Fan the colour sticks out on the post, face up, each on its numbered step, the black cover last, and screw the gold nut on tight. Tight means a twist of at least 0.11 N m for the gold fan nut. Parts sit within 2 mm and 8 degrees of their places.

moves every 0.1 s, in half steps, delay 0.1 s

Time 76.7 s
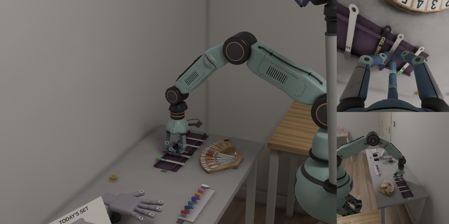C524 R504733685499600496455496411012t500486646i512507647m488507647e562614652

hold
hold
R499502502
R500504500500498500500
R498506499
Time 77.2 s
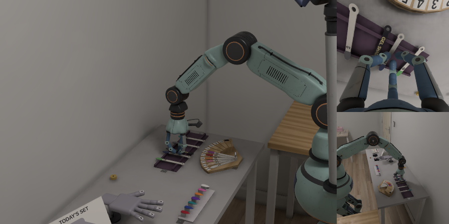C524 R504733685498600497455496411012t500486646i512507647m488507647e562614652

R498508499
hold
R500506500
R500506500
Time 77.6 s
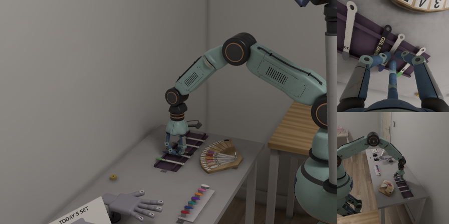C524 R504734685498600497456496410012t500486646i512507647m488507647e561615652

R501506498
R500504500
R500504500
R500504500
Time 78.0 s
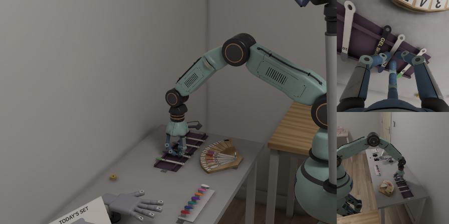C524 R504735685498600496456496410012t500486646i512507647m488507647e561616652

R500500500t500499500
hold
Rt500499501
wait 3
Rt500504500i497498500m503498500
Rt500505500i496497500m505498500
Rt500505500i496497500m505498500
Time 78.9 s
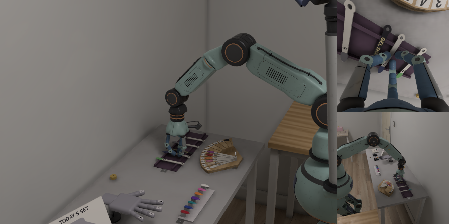C524 R504735685498600497456496410011t500487647i512507647m488506647e561616652

Rt500505500i495497500m501500500
Rt500506500i495497500
Rt500501499i496497499m501498499
Rt500504497i495496496m506495497
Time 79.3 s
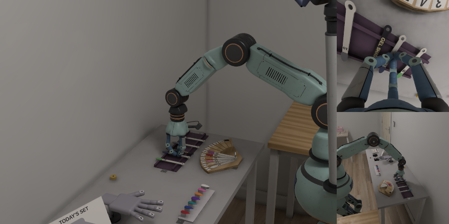C524 R504735685498600497456496410003t500492648i508506648m491506647e561616652

Rt500507495i491493493m510493494
hold
Ri493494495
hold
hold
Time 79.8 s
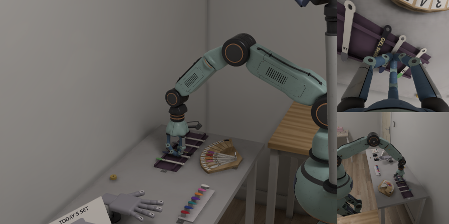C524 R504735685498600497456496410001t500491647i506506647m493506646e561616652

R500486500
R503468500
R521446498500502500500
R542434496500506500500
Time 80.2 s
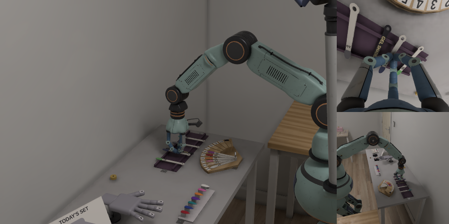C524 R504731684498600497456496410001t500491647i506506647m493506646e562613651

R577454492501510498500
R605482488502512497500
R618496487502514497500
R618500487501514498500
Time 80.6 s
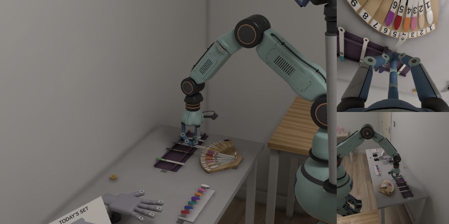C524 R523722683499600498449498414001t500491647i506506647m493506646e571598649

R607500489501512498500
R594500489502510497500
R576504491
R559506494500504497500
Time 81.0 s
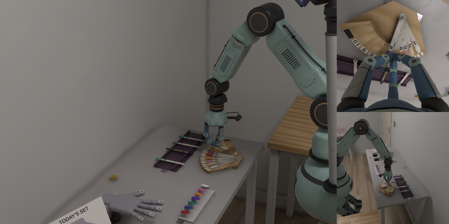C524 R545723680499600500442499419001t500491647i506506647m493506646e582588648

R538510495
R518512499
R507510500
hold
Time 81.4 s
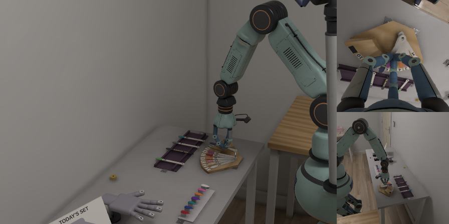C524 R552724679500600500441499419001t500491647i506506647m493506646e584587649

hold
hold
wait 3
R498500496
R496500495
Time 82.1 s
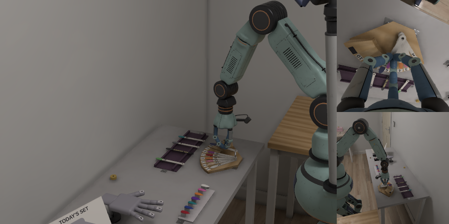C524 R553725680500600499441500419001t500491647i506506647m493506646e584587649

hold
hold
R500504500
R500508500
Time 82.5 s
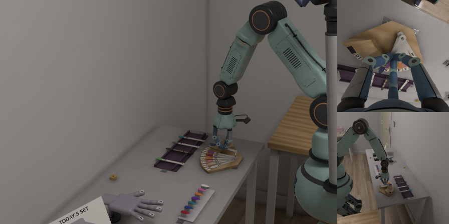C524 R552725679500600499441500419001t500491647i506506647m493506646e584587649

R500510500
R500510500
hold
hold
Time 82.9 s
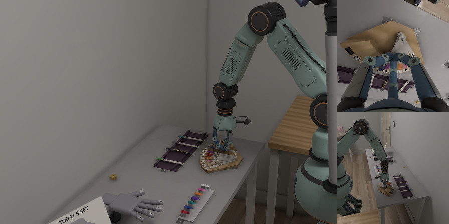C524 R552727679500600499441500419000t500491647i506506646m494504646e583588649

Rm507496496
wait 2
R498500499500502500500
R500500497500504500500
R500504497500504500500
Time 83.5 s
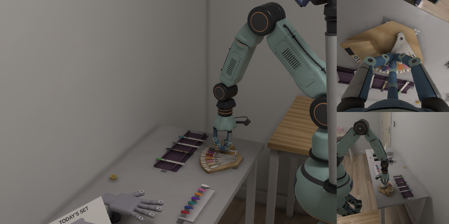C524 R552727679500600499440499420000t500491647i506506646m494503645e583588649

R500506500
hold
hold
hold
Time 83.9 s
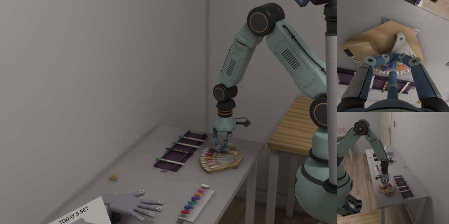C524 R552728679500600499439499421000t500491647i506506646m494503645e582589650

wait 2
R500502500500502500500
R502504501500506500500
R502506504500510500500
R502506504500512500500
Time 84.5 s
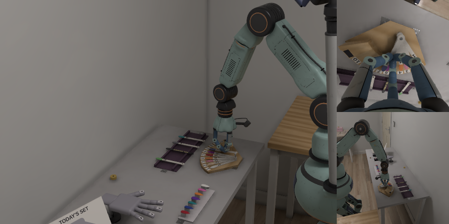C524 R552728679500600499437499422000t500491647i506506646m494503645e582589650

R500506503500508500500
R500506503
R500508503
R500508500
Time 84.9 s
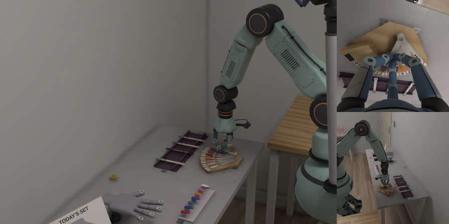C524 R553730679500600499433499426000t500491647i506506647m494503645e582590651

R500508500
R500508500
hold
hold
